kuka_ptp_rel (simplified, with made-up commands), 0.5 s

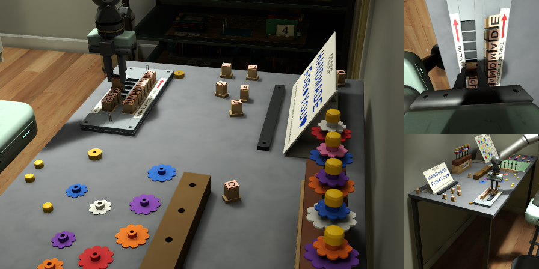R joints -19 9 9 119 -2 53 118, 399 184 75, 0 0 -100, 100 0 0, 23. Torso joints 539. Base. Camera 925 -948 668, -22 82 -53, 97 24 -3

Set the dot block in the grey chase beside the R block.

PTP_REL {A1 -0.29, A2 2.21, A3 -0.13, A4 2.03, A5 -0.52, A6 -4.22, A7 0.54}
GRIP(0.0)
